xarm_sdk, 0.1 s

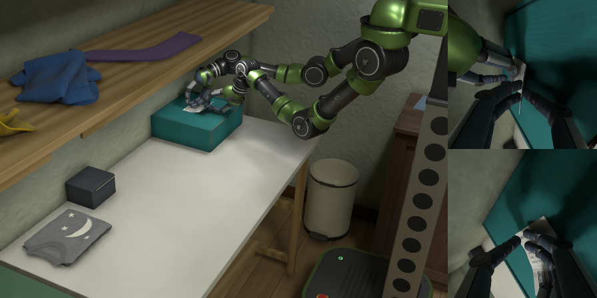R 824 -7 120, 34 47 -82, -48 -66 -58, 4, tips 0 -11 146, 12 10 146, -12 10 147. L 740 -10 124, 84 6 -53, -53 -4 -85, 0, tips 0 6 145, 12 -6 146, -12 -7 146. Base. Camera -144 1739 1040, 37 -79 -49, -90 -44 3
right.set_servo_cartesian([823.9, -6.7, 120.0, -144.8, -0.1, -35.7])
right.set_gripper_position(25)
right.move_thumb(0.0, -11.0, 145.6)
right.move_index(11.5, 9.8, 146.5)
right.move_middle(-11.5, 9.9, 147.0)
left.set_servo_cartesian([740.3, -10.0, 123.7, -122.2, 0.0, -85.9])
left.set_gripper_position(0)
left.move_thumb(0.0, 6.4, 145.0)
left.move_index(11.5, -6.4, 146.3)
left.move_middle(-11.5, -6.9, 146.0)
base.move(0.0, 0.0, 0.0)

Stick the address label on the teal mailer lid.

right.set_servo_cartesian([824.4, -6.2, 115.3, -144.8, -0.1, -35.7])
right.set_gripper_position(28)
right.move_thumb(0.0, -11.2, 145.7)
right.move_index(11.5, 10.4, 146.6)
right.move_middle(-11.5, 9.8, 147.0)
left.set_servo_cartesian([740.4, -9.9, 123.6, -122.2, 0.0, -85.9])
left.move_thumb(0.0, -0.6, 142.0)
left.move_index(11.5, 0.5, 143.3)
left.move_middle(-11.5, 0.2, 142.8)
base.move(-0.1, -0.1, 0.0)
